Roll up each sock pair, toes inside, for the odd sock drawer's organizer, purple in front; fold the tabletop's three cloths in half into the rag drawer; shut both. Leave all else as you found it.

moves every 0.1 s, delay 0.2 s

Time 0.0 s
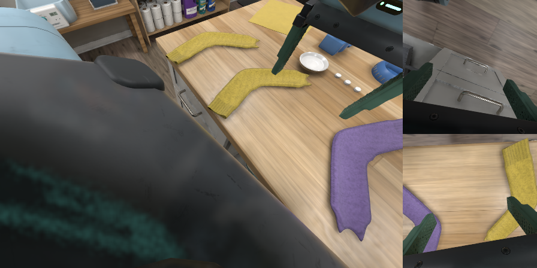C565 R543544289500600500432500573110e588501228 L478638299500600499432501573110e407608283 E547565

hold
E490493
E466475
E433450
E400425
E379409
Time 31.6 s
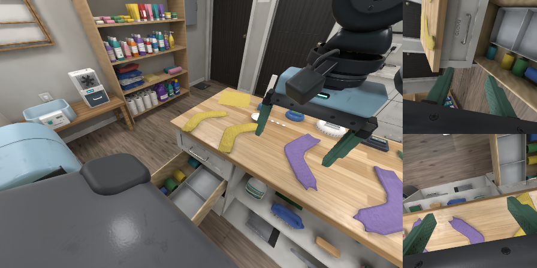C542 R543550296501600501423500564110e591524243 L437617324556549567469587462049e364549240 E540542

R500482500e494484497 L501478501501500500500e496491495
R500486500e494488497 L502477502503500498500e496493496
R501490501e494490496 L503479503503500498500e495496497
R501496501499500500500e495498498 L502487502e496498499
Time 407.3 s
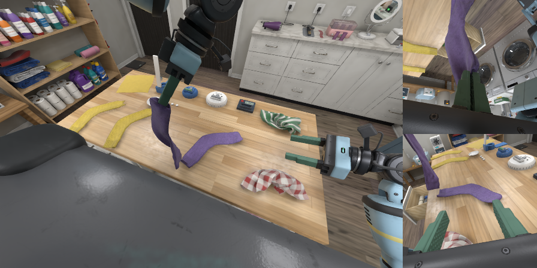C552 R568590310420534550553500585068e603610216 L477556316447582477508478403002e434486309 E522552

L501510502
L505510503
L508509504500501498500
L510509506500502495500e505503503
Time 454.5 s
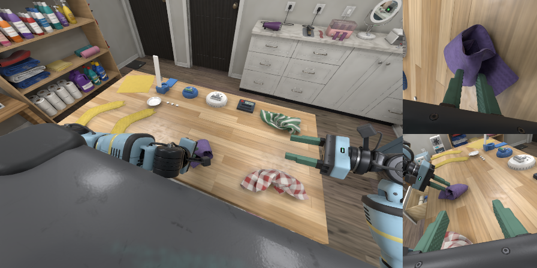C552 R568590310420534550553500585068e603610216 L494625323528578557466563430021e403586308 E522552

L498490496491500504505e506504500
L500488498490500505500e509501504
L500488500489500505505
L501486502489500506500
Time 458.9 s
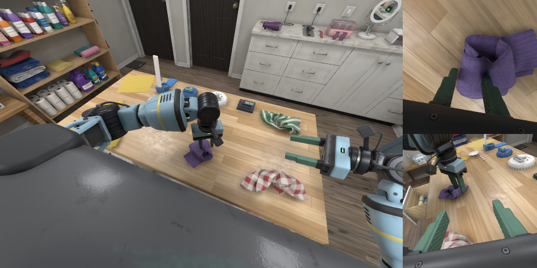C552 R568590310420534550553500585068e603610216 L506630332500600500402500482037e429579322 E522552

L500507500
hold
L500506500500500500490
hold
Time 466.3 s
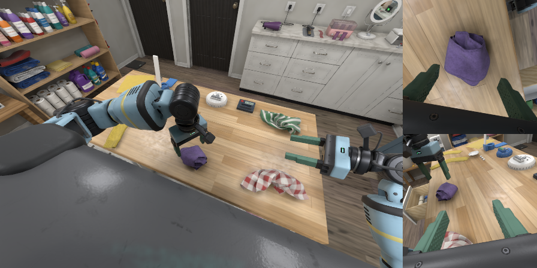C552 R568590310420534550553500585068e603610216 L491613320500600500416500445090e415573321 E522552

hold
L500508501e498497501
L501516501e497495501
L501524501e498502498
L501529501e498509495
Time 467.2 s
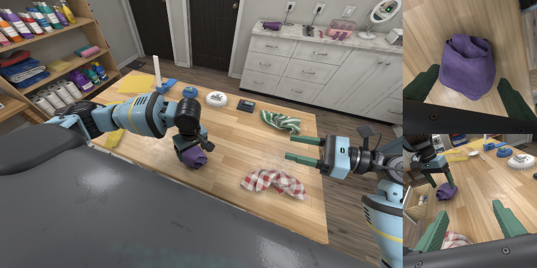C552 R568591310420534550553500585068e603610216 L491627321500600500416500445090e414576319 E522552

L500509499
L500507500
L500504500
hold
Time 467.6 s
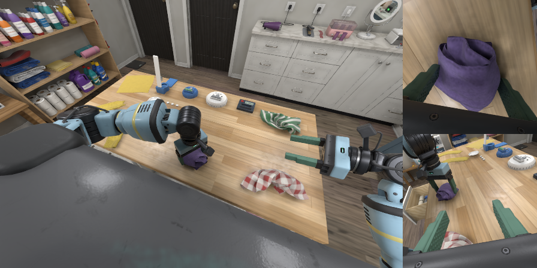C552 R568590310420534550553500585068e603610216 L491632321500600500416500445090e414578318 E522552

hold
L500501500499500500497
L500501500499500501496
L499501500500500501508
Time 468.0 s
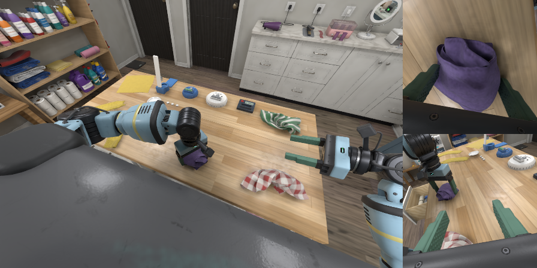C552 R568591310420534550553500585068e603610216 L492633321501600500416501445090e414578318 E522552

L499501500500500500497
hold
hold
L499500499499500501497
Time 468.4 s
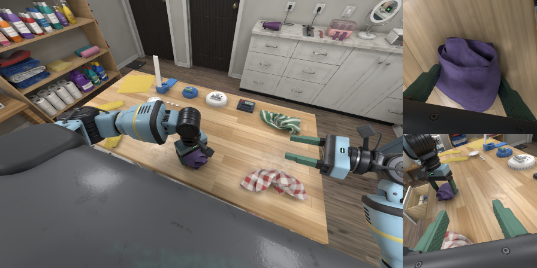C552 R568591310420534550553500585068e603610216 L492633321501600501416501445087e414578318 E522552

hold
L500501500500500501497
hold
L500501500500500500497
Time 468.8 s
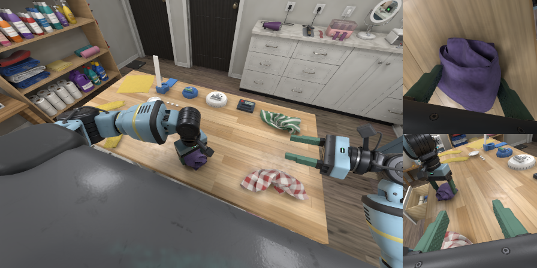C552 R568591310420534550553500585068e603610216 L492633321500600500416501445079e414578318 E522552

hold
L499501500499500501497
hold
L500501500500500500497
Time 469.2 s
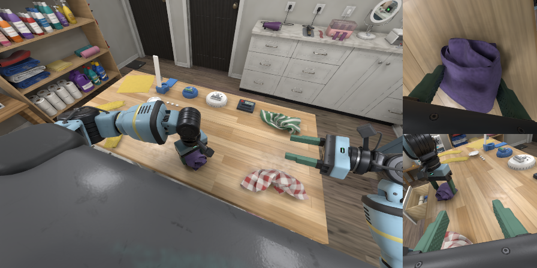C552 R568590310420534550553500585068e603610216 L492633321500600500416500445073e414579318 E522552

L500501500500500500500
L499501499500500500497
hold
L499501500499500501497
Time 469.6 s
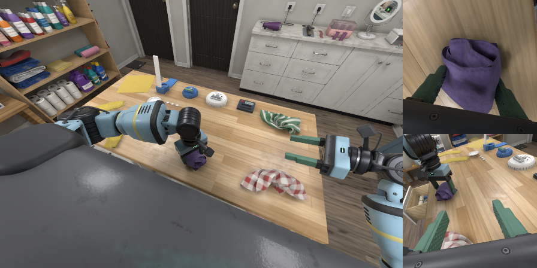C552 R568591310420534550553500585068e603610216 L492633321501600501416501445068e414579318 E522552

hold
L500501500500500500497
L500501500500500500500
L499501500500500501497
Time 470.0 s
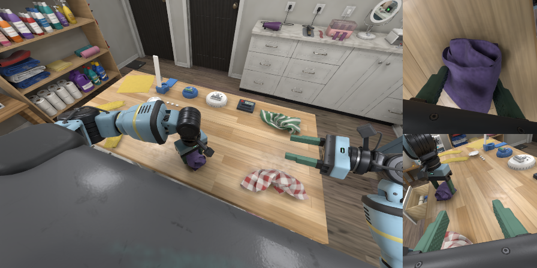C552 R568591310420534550553500585068e603610216 L491633321500600500416500446062e414579318 E522552

hold
L500501500499500500497
hold
L499501499500500500497
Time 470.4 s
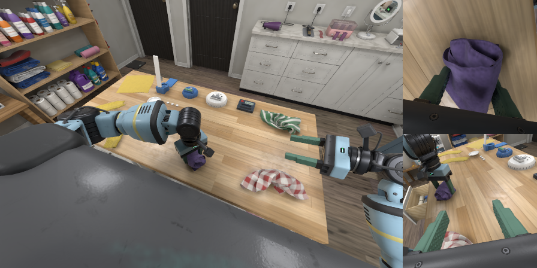C552 R568591310420534550553500585068e603610216 L491633321500600501416500446057e414579318 E522552

hold
L500501500500500501497
L500501500
L500501500499500500497
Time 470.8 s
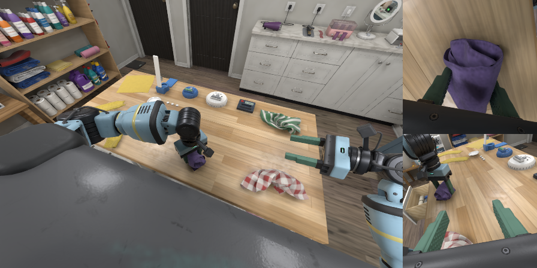C552 R568590310420534550553500585068e603610216 L492633321500600501416501446051e414579318 E522552

hold
L499501500500499500497
hold
L500501500500500501497
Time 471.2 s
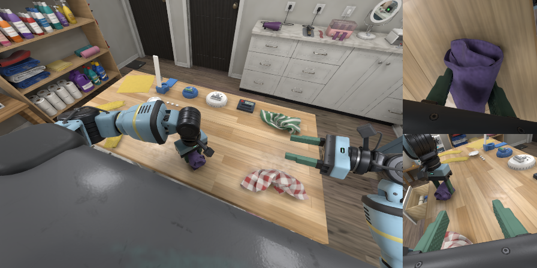C552 R568590310420534550553500585068e603610216 L492633321501600500416501446046e414579318 E522552

L500501500
L500501500499500500497
hold
L499501499500500500497
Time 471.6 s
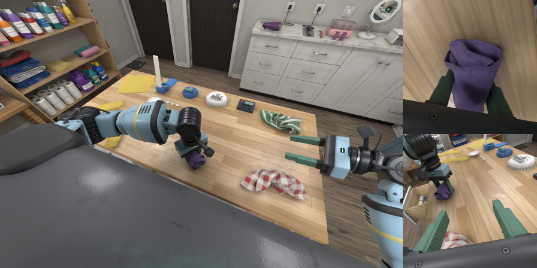C552 R568591310420534550553500585068e603610216 L492633321500600500416500445041e414579318 E522552

hold
L499501500500500501497
hold
L500501500499500500497
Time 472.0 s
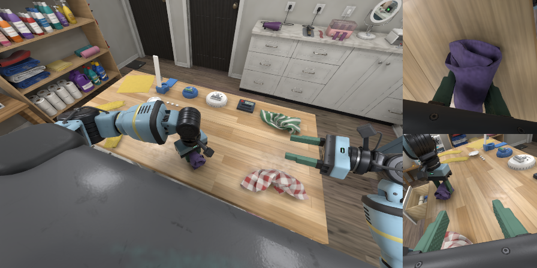C552 R568590310420534550553500585068e603610216 L491633321500600501416501445036e414579318 E522552

hold
L500502500500500500497
hold
L499501499500500500497
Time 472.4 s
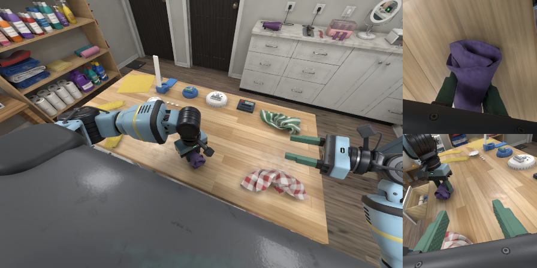C552 R568590310420534550553500585068e603610216 L492633321500600500416501446031e414579318 E522552

hold
L500502500499500501497
hold
L500501500500500500500
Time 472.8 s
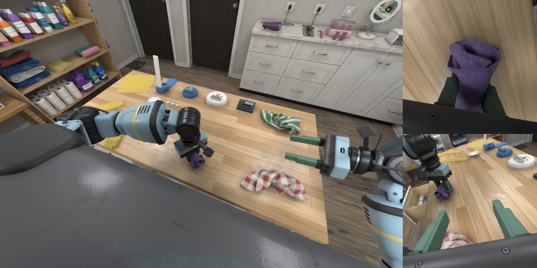C552 R568590310420534550553500585068e603610216 L492633321500600500416500446028e414579318 E522552

hold
hold
L500499500
L500497500
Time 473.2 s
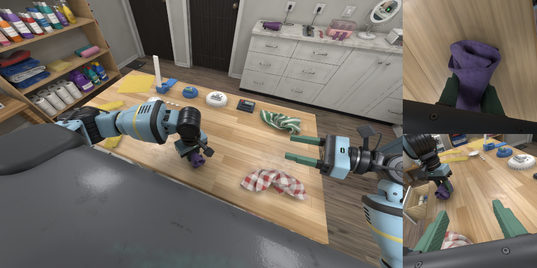C552 R568591310420534550553500585068e603610216 L492633321500600500416501446028e414579318 E522552

L500493500500500500497
L499489499500500500496
L499486499500500500508
L499483500500501500497
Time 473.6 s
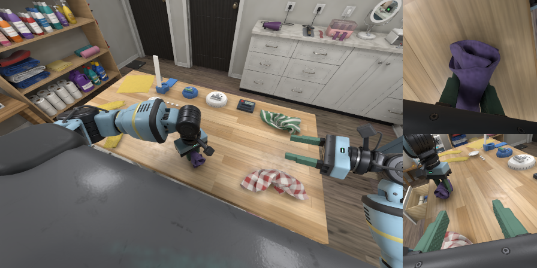C552 R568590310420534550553500585068e603610216 L491630320500600500416501446025e414578319 E522552

L498479500500503500500e499488505
L496476499500504501500e498485506
L494473498500506501496
L493471498499507500508
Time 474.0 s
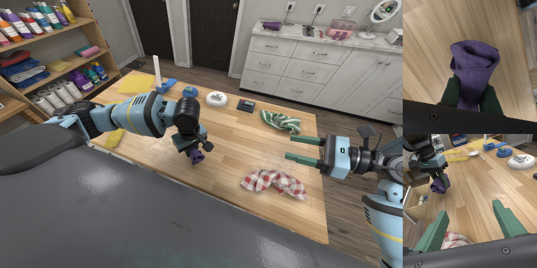C552 R568590310420534550553500585068e603610216 L490621320500600501414500449025e413573320 E522552

L494472499499507500497
L494475499500507500500
L496481499500505500500e497487503
L497488499500503501500e498488503
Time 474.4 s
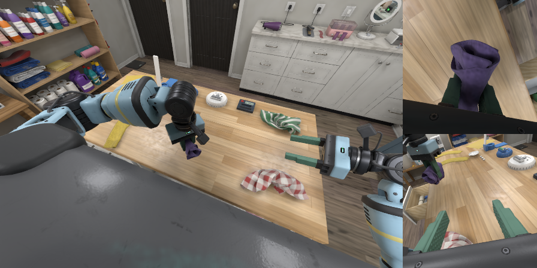C552 R568590310420534550553500585068e603610216 L488610320500600500410500457022e412569322 E522552

L499494499e499493502
Le500498501
hold
hold
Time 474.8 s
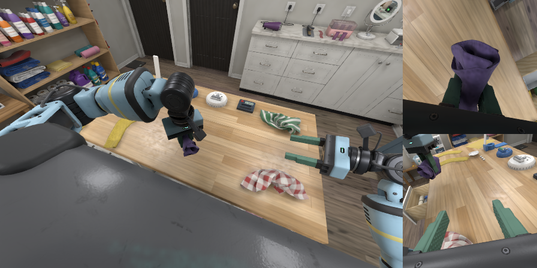C552 R568591310420534550553500585068e603610216 L487605320500600500408500461022e411564323 E522552

hold
B500501500
B500502500
B500504500
B500506500
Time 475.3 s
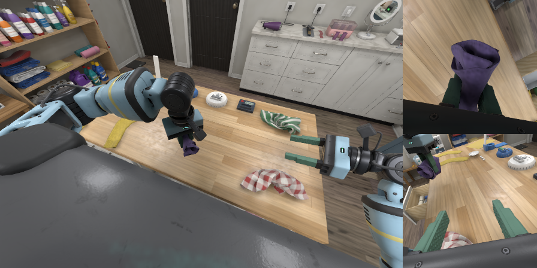C552 R568591310420534550553500585068e603610216 L487605320500600500408500461022e411564323 E522552

B500507500
B500507500
B500508500
L500500500 B500510500
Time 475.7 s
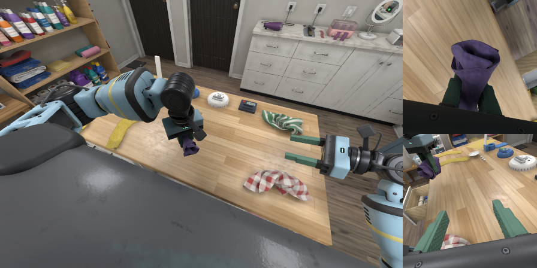C552 R568591310420534550553500585068e603610216 L487605320500600500408500461022e412564323 E522552

B500510500
B500510500
B500510500
B499510500
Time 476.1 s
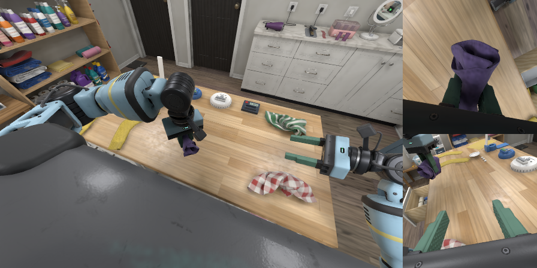C552 R568591310420534550553500585068e603610216 L487606320500600500408500461022e411564323 E522552

B499510500
B500509500
B500508500
B500507500
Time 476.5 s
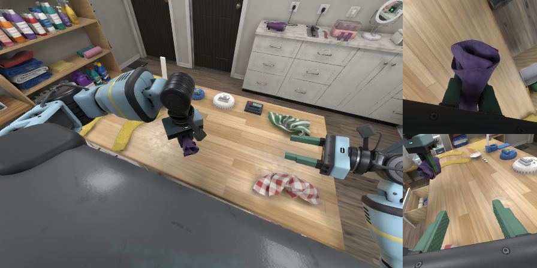C552 R568590310420534550553500585068e603610216 L487605320500600500408500461022e411564323 E522552

B500505500
B500504500
hold
hold
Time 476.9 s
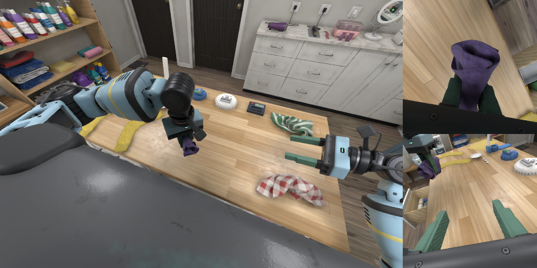C552 R568591310420534550553500585068e603610216 L487606320500600500408500461022e411564323 E522552

B500501500
B500502500
B500504500
B500505500
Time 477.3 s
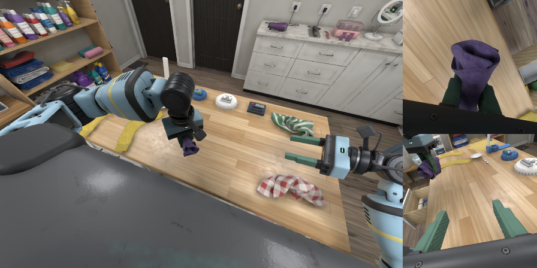C552 R568591310420534550553500585068e603610216 L487605320499600500408500461022e411564323 E522552

B500506500
B500507500
B500508500
B500509500
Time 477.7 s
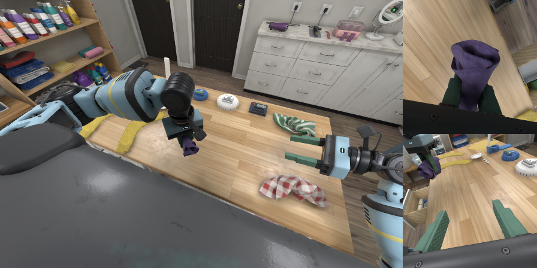C552 R568591310420534550553500585068e603610216 L487605320500600500408500461022e411564323 E522552

B500510500
B500511500
B500511500
B500510500
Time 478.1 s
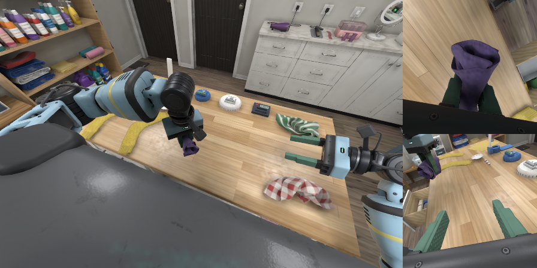C552 R568591310420534550553500585068e603610216 L487606320500600500408500461022e411564323 E522552

B500509500
B500509500
B500509500
B500509500
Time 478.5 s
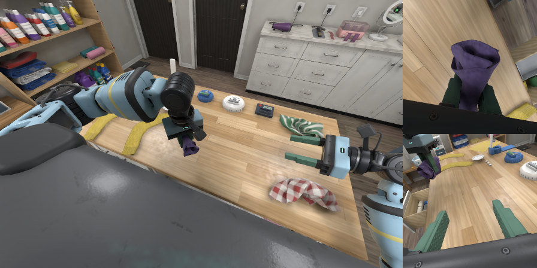C552 R568591310420534550553500585068e603610215 L487606320500600500408500461022e412564323 E522552

B499508500
B499506500
B500505500
B500503500
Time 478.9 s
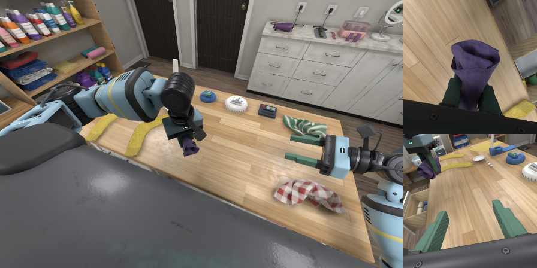C552 R568591310420534550553500585068e603610216 L487606320500600500408500461022e411564323 E522552

B500502500
hold
B500501500
B500503500
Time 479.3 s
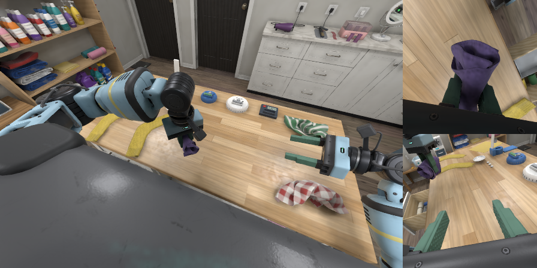C552 R568591310420534550553500585068e603610216 L487606320500600500408500461022e411564323 E522552

B500505500
B500507500
B500508500
B500509500
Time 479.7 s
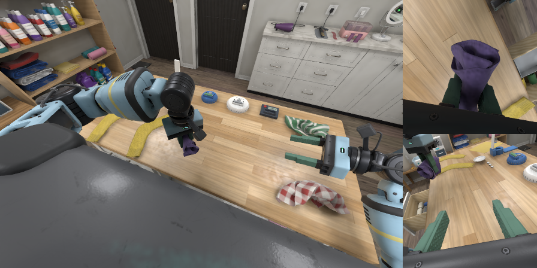C552 R568591310420534550553500585068e603610216 L487606320500600500408500461022e411564323 E522552

B500509500
B500510500
B500510500
B500509500
